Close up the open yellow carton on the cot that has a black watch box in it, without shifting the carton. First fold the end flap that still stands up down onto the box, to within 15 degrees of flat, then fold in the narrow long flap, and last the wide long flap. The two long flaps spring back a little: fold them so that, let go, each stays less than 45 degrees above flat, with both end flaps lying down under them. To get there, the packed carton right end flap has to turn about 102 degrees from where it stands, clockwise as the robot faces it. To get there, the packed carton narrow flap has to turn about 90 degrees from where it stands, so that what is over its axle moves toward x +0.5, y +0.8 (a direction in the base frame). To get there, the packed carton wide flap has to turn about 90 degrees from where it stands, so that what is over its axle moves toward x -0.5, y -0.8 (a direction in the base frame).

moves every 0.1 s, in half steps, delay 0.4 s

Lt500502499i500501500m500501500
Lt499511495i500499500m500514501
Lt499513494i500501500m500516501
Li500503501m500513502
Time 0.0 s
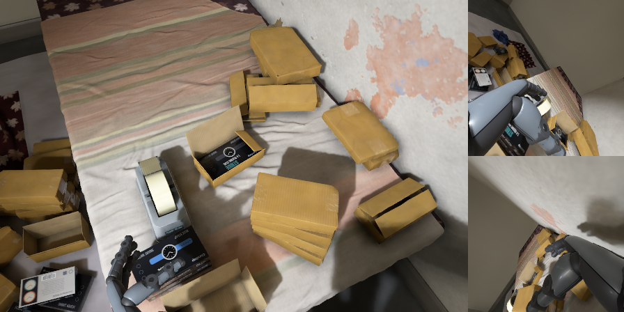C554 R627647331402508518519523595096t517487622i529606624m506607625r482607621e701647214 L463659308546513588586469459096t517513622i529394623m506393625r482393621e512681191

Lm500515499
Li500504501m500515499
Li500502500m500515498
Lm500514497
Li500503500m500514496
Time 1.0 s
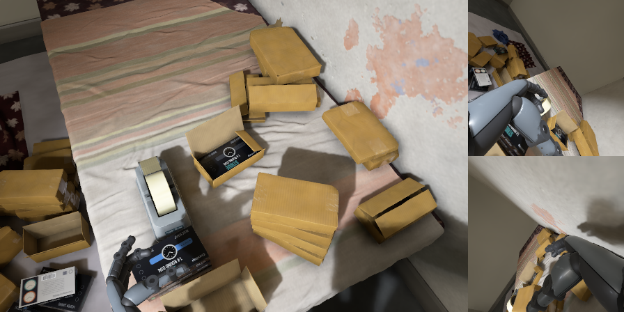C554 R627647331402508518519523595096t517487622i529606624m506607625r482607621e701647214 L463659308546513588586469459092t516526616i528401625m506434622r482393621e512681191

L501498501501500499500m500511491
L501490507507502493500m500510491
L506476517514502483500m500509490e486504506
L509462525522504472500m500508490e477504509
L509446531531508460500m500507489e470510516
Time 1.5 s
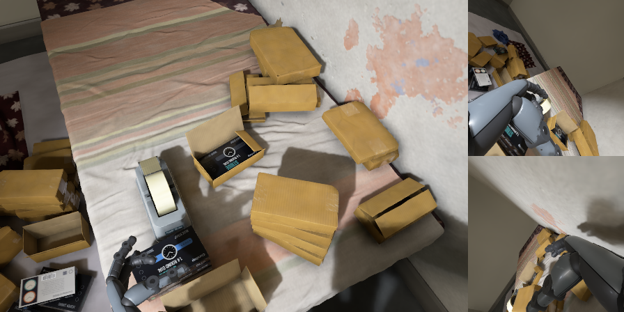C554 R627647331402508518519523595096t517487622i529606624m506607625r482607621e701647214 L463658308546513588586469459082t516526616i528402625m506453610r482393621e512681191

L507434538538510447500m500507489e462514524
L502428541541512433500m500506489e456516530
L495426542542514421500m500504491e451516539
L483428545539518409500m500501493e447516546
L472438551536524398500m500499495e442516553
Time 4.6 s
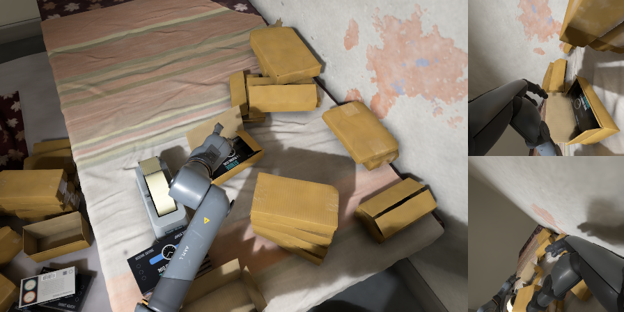C554 R627647331402508518519523595096t517487622i529606624m506607625r482607621e701647214 L486686388475576560433531433078t516526616i528402625m506460565r482393621e461672258

L511544511493506496500
L523526517496502499500
L531514520496502499500
L534508520491506497500
L534506517483512494500t500499501
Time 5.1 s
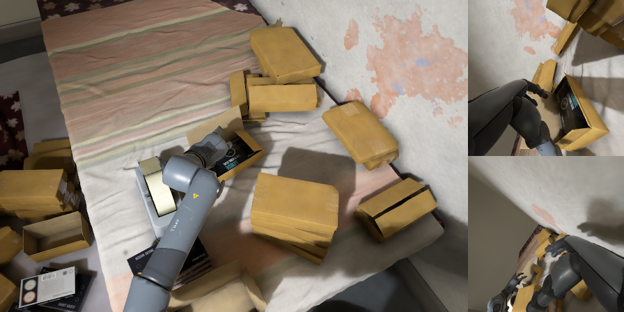C554 R627647331402508518519523595096t517487622i529606624m506607625r482607621e701647214 L487701396486584552428527436078t516526616i528402625m506460565r482393621e460665269

L530504513476516490500t500498501
L527502510473518487500
L526502508472520489500t499502499
L524504507472520489500
L521506504472520489500t500502499
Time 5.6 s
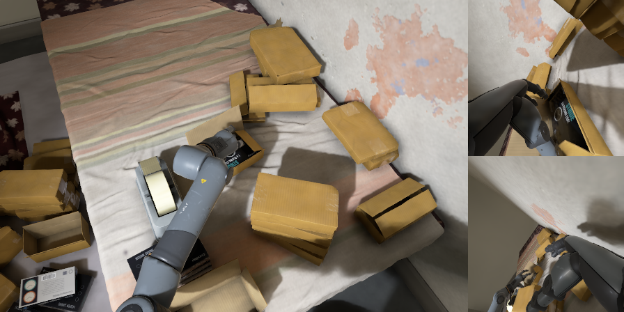C554 R627647331402508518519523595096t517487622i529606624m506607625r482607621e701647214 L495704401492590543425523438076t516524617i528402625m506460565r482393621e463665278

L518510501472520489500t500502499
L511510500472518489500
L508512497469520489500
L506514497470520490500
L503518497476516490500
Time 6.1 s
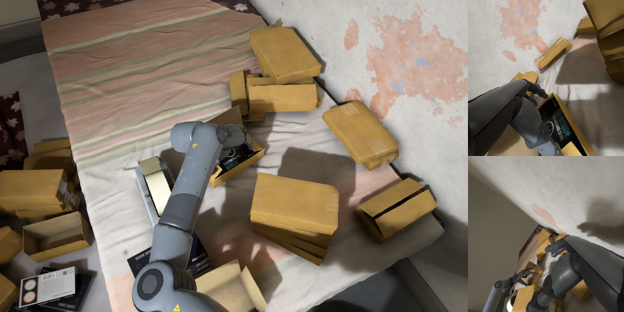C554 R627647331402508518519523595096t517487622i529606624m506607625r482607621e701647214 L502706402508598518417516447077t515525617i528402625m506460565r482393621e471663293

L499520499480510492500t500501499
L499522499486506494500t500502499
L499516499493504499500t500501499e565458545
L499508499t501497502e536476524
Lt501495502e510494507
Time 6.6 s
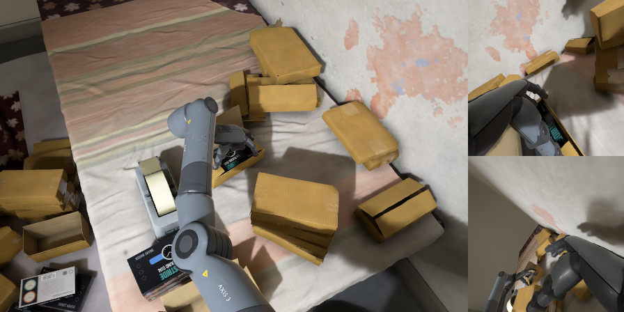C554 R627647331402508518519523595096t517487622i529606624m506607625r482607621e701647214 L505711400520598490410514459077t515525617i528402625m506460565r482393621e487659310

L497502500499498501500t500497502
hold
L500500500r500501500
Lt499505497
Lt499505497r500502501
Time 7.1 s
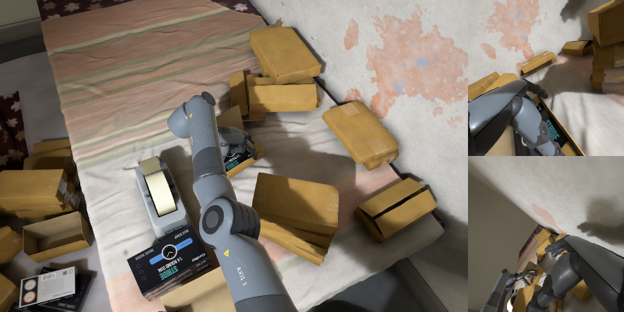C554 R627647331402508518519523595096t517487622i529606624m506607625r482607621e701647214 L505713399521597485409513460074t516522618i528402625m506460565r482393621e500651319

L499502501t500504498
L497508503504496499500t500501500e472524480
L499510501508492497500e442550459
L496510499504490496500t500499501r500499500e453536462
L496510501500488494500t500501499r500499499e480518480
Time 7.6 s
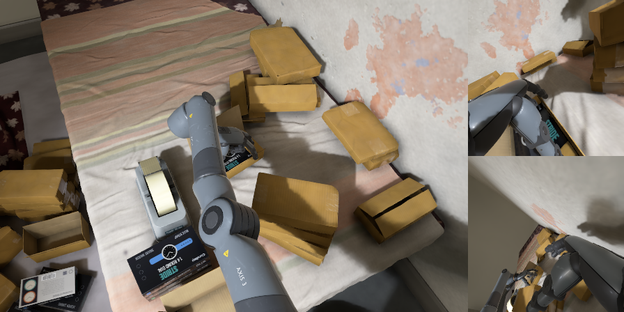C554 R627647331402508518519523595096t517487622i529606624m506607625r482607621e701647214 L505713399521597484409513460077t515525616i528402625m506460565r482393621e500652319

L497512503497488494500t500503498e491510492
L499514504497490494500
L496514501497490497500t501499501
L496514501496490499500t501496502i500501500
L497516503496492501500t502497502
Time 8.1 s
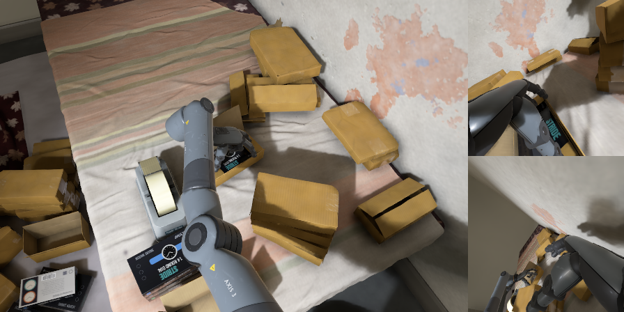C554 R627647331402508518519523595096t517487622i529606624m506607625r482607621e701647214 L504713401523597489413515453077t515524617i528402625m506460565r482394621e491658314

L500518503497494503500i500502501
L500518500500494503500i500503501r500499501
L501518499500496503500
L501518499499498504500
L501514499i500501500r500501499
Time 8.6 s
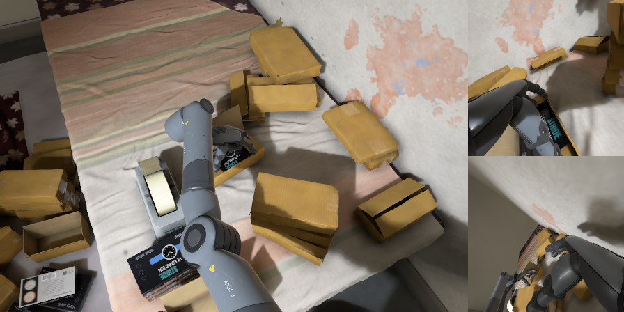C554 R627647331402508518519523595096t517487622i529606624m506607625r482607621e701647214 L504713402523597488416514447076t515524617i528402624m506460565r482393621e491658313

L500498497i500502500
L503474497
L501440499i500502500
L499422499i500500501
L499450499i500499500r500500501
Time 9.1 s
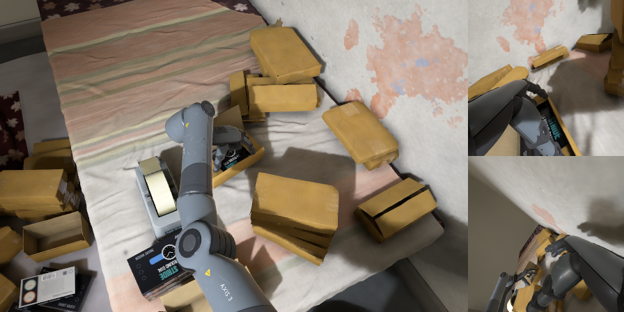C554 R627647331402508518519523595096t517487622i529606624m506607625r482607621e701647214 L504713402523597490417514445075t516523618i528402625m506460565r482393621e488659311

L500486500
L500500500
hold
hold
L500536497503506491500
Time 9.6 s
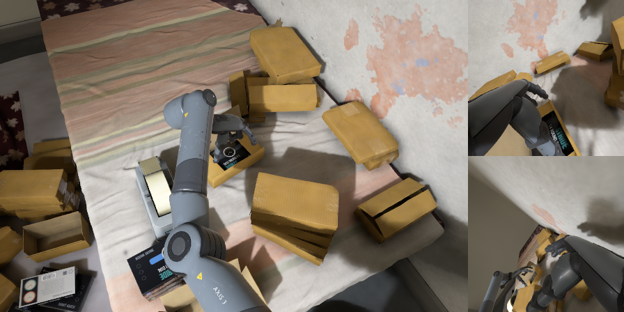C554 R627647331402508518519523595096t517487622i529606624m506607625r482607621e701647214 L504700402521597489417512445074t516522618i528403625m506460565r482393621e484657309

L500568494506512483500
L501568496504510487500
L501546499
L499524501501498504500
L499520501500494508500
L497518500500492506500
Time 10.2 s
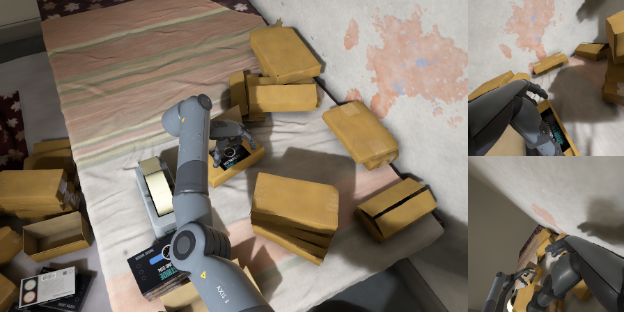C554 R627647331402508518519523595096t517487622i529606624m506607625r482607621e701647214 L504708401527596490416519449075t516522618i528403625m506460565r482393621e487658311

L497516500501492504500
L497516500501492504500
L497516500501492504500
L497518500501494507500
L497516500503494506500
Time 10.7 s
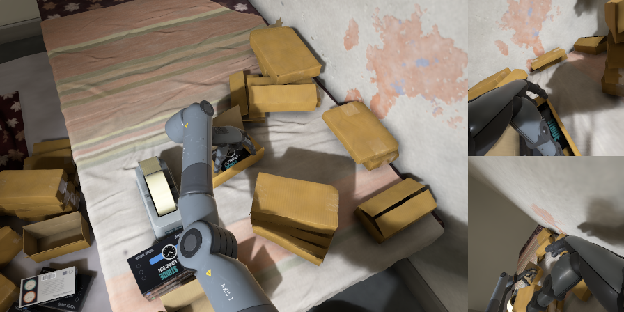C554 R627647331402508518519523595096t517487622i529606624m506607625r482607621e701647214 L504713402524597491416516448076t517524617i528403625m506460565r482393621e489660311

L499516499501496501500i500500501
hold
hold
hold
L497492497
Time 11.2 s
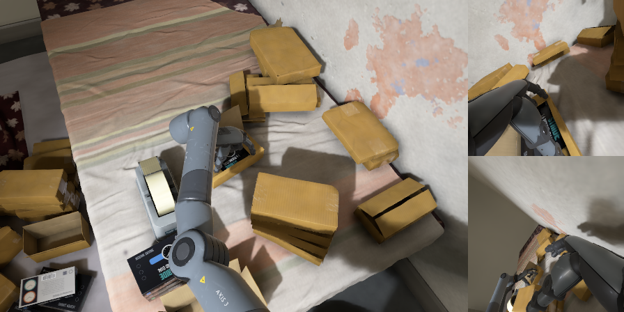C554 R627647331402508518519523595096t517487622i529606624m506607625r482607621e701647214 L504714402517598494418511444076t516523617i528402625m506460565r482393621e485662307

L497470497e482486493
L500438500i500499499
L501422499
L501448499500500500500i500500499
L500484500
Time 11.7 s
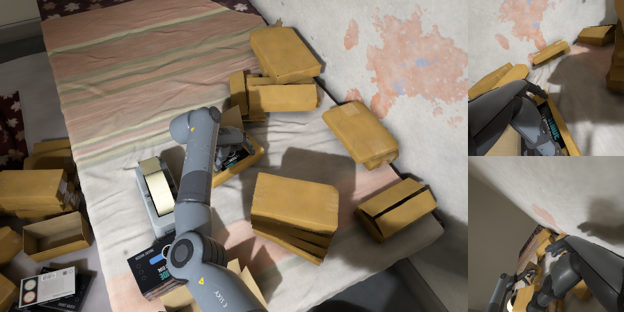C554 R627648331402508518519523595096t517487622i529606624m506607625r482607621e701647214 L504713402517598494418510443075t516523618i528402626m506460565r482393621e484662307

hold
hold
L490476504496488493500t501488505i500504500m500501517r500503500
L480454509493474487500t501482506i499509500m500477552r501508500
L476448510493470484500t501481505i499513500m500458556r501511500
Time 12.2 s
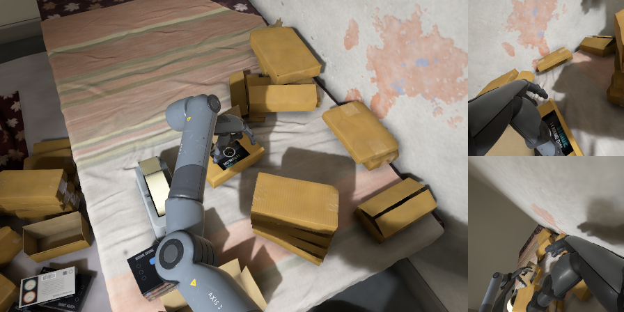C554 R627647331402508518519523595096t517487622i529606624m506607625r482607621e701647214 L504701402518598494419511443075t516523618i528402625m506460565r482393621e480657306

L476452510493470484500t500488502i499513500m500459537r501510499
L475458511491470483500t500489500i499506500r501510499
L472462512493470484500t500489500i500504500r501511500
L472468512493470484500t500489500i500502500r501512500
L472474512493472484500t499500500i500501500r501506500
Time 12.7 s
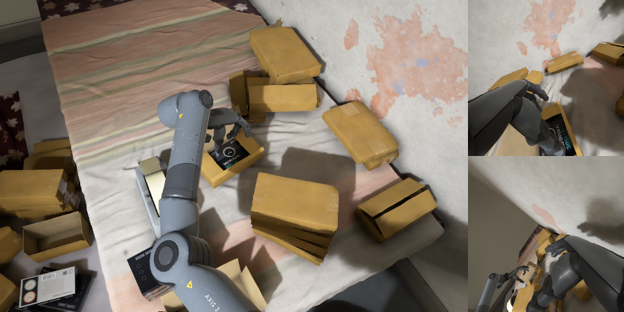C554 R627647331402508518519523595096t517487622i529606624m506607625r482607621e701647214 L501693404526596493429515431063t517506623i527411625m506444614r483401622e478656304

L470482513491472486500t500492500i499507500m500502500r500505500
L470490513491472486500t500499500i500501500m500499500r500502500
L469498512493470484500t500496500m500499500r500502500
L465500513493468484500t500497500i500499500m500500499
L463500514493468484500i500499500m500499500e487496487
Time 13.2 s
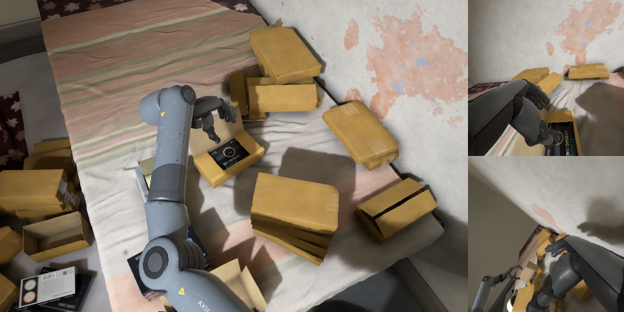C554 R627647331402508518519523595096t517487622i529606624m506607625r482607621e701647214 L494683407542591496454518413056t517492624i527419625m506420625r484417621e474653302

L463502514493468484500m500500501
L462504516493472484500m500499501
L462506519493476487500
L463512526496486493500
L468524527500494497500
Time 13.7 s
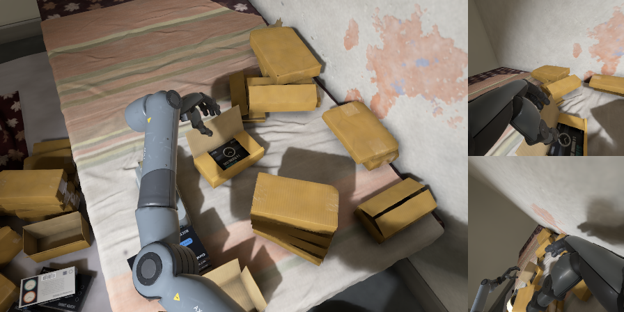C554 R627648331402508518519523595096t517487622i529606624m506607625r482607621e701647214 L485681411555583504483516403050t517487624i526421625m506420624r484420621e472653299

L480548520
L494566509
L510562490
L520544472
L529514459497502500500
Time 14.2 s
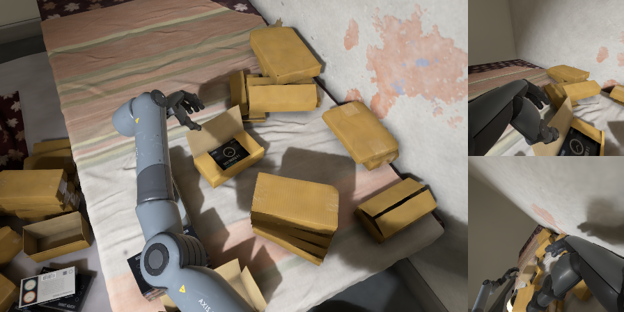C554 R627647331402508518519523595096t517487622i529606624m506607625r482607621e701647214 L475684417562578510502512401050t517486624i527421625m506420625r484420621e476652304

L538488453492508500500
L541484450489512500500e462492454
L542492449490512499500e464488459
L541504450490512499500e473494462
L539514452490512499500
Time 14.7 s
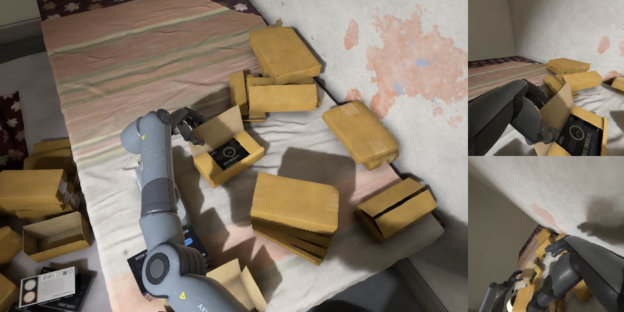C554 R627647331402508518519523595096t517487622i529606624m506607625r482607621e701647214 L478697413562578510502511401050t517486624i527420625m506420625r484420621e474659299

L534526457489512500500
L529534464489512500500
L524536473490512499500
L517534483493510499500
L508520491
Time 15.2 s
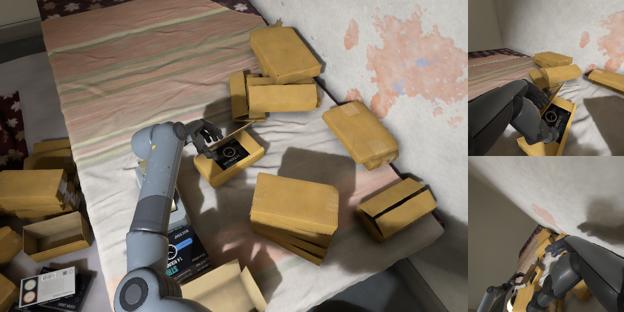C554 R627648331402508518519523595096t517487622i529606624m506607625r482607621e701647214 L489696399562578496491502400050t517486624i527420625m506420625r484420621e465658288

L503508497499502501500
hold
hold
L493480507t500503500i500497500m500498500r500497500
L489460514t500508500i501491500m500492500r499491500
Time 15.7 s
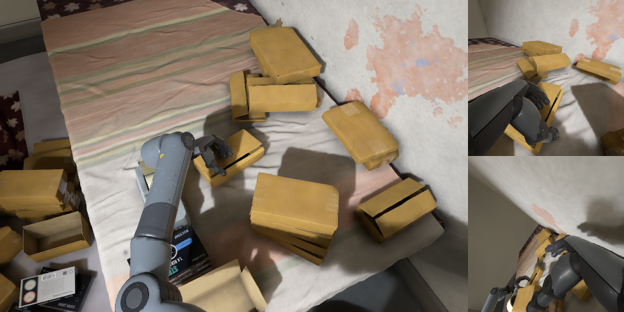C554 R627648331402508518519523595096t517487622i529606624m506607625r482607621e701647214 L495705392561577485482495402050t517486624i527420625m506419625r484420621e465660287

L493444510t500514500i501486500m500487500r499486500
L499436499t500517499i501486500m500484499r499484500
L504424484t500517498i501485499m500483499r499484500
L511416474t500513498i501488499m500486500r499490500e473454473
L513416467m500492500r499493500
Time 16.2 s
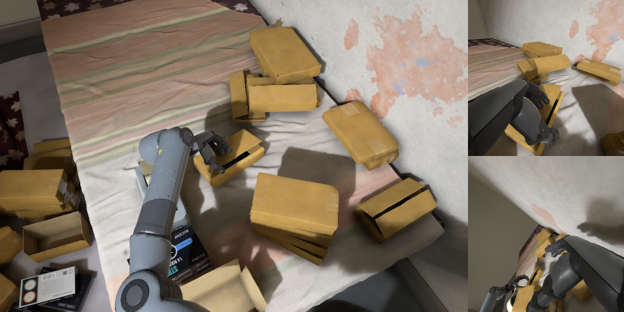C554 R627647331402508518519523595096t517487622i529606624m506607625r482607621e701647214 L494700393561578484482494402056t517489624i527417625m506417625r484416621e466659288

L510420465i500497499
L507424459t500501500
L507428459
L504456473
L500486492
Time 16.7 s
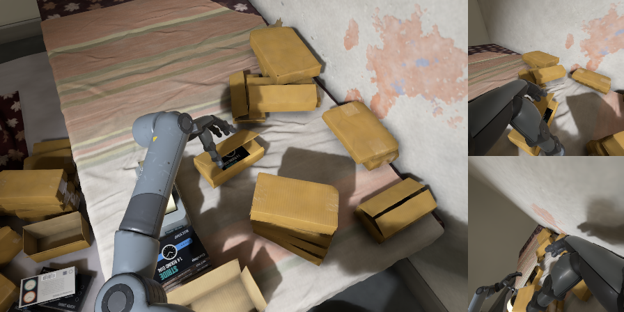C554 R627647331402508518519523595096t517487622i529606624m506607625r482607621e701647214 L495680389561578485482495402096t517512622i529395624m506394625r482395621e460648283

hold
hold
hold
L500500500
hold
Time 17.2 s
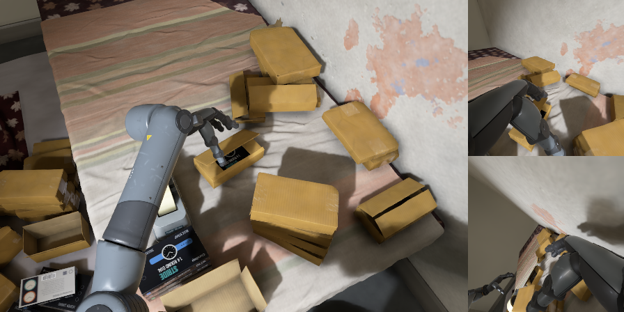C554 R627647331402508518519523595096t517487622i529606624m506607625r482607621e701647214 L497666381561578485482495402096t517513622i529398625m506393625r482393621e456642276

hold
hold
hold
hold
hold
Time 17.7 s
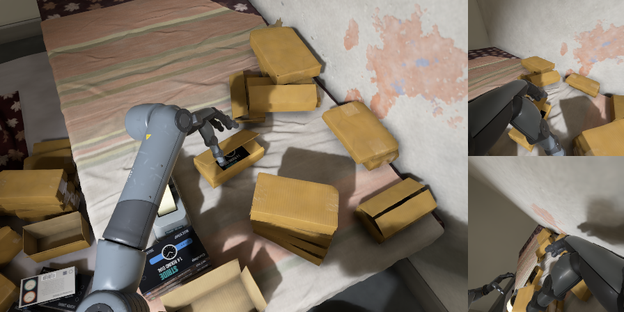C554 R627647331402508518519523595096t517487622i529606624m506607625r482607621e701647214 L497666381561578484482494402096t517513622i529398625m506393625r482393621e456642277

hold
hold
hold
hold
hold
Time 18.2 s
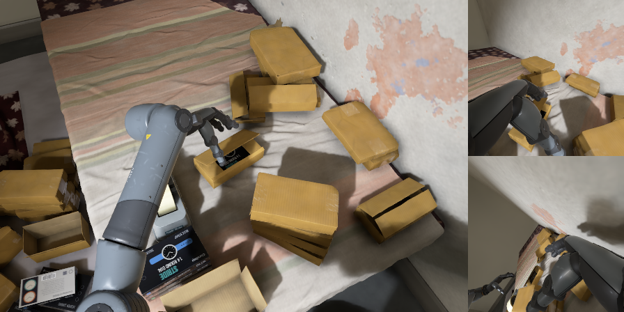C554 R627647331402508518519523595096t517487622i529606624m506607625r482607621e701647214 L497666381561578484482494402096t517513622i529398625m506393625r482393621e456643277

done
